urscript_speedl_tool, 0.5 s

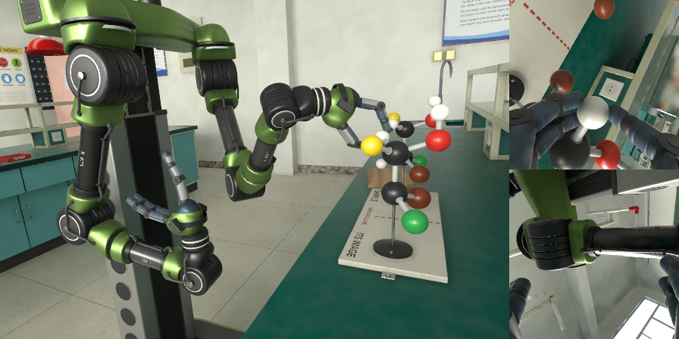R -241 175 686, -64 -73 25, -68 68 27, 126, tips 0 -75 146, 12 74 147, -12 74 147. L 269 113 707, 79 61 7, 60 -79 11, 22, tips 0 21 145, 12 -18 146, -12 -19 147. Base. Camera 1197, -2 23 97, 100 7 0

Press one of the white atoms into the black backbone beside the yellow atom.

speedl(in_tool([-0.001, 0.000, 0.000, 0.00, 0.00, 0.00]), a=5) # right
rq_move(0) # right
set_thumb([0.000, 0.000, 0.000]) # right
set_index([0.000, 0.000, 0.000]) # right
set_middle([0.000, 0.000, 0.000]) # right
speedl(in_tool([0.002, 0.001, -0.009, 0.00, 0.00, 0.00]), a=5) # left
rq_move(199) # left
set_thumb([0.000, 0.053, 0.020]) # left
set_index([0.000, -0.043, 0.015]) # left
set_middle([0.000, -0.048, 0.017]) # left
set_base([0.000, 0.000, 0.000])
